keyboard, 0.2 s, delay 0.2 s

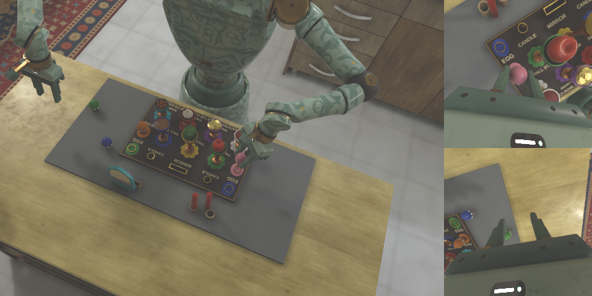R -445 933 719, -6 99 -12, -92 -1 39, 50. L 154 997 560, -37 91 -15, -39 0 92, 34. Base. Camera 1096, 8 86 51, 100 -9 0

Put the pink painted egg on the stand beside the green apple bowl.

L> f3 x2
